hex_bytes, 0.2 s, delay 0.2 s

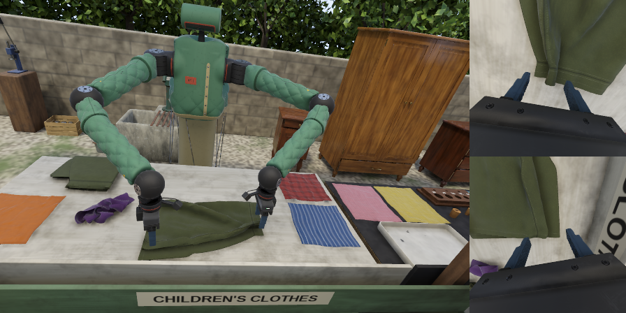R -203 665 591, 0 100 0, 30 0 -95, 71. L 192 694 742, 0 100 0, -12 0 99, 68. Base. Camera 1565, 6 48 87, 99 -12 0

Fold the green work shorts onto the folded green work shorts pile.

88C7F980D7FF8046645B67F77F489F800800800610800800800
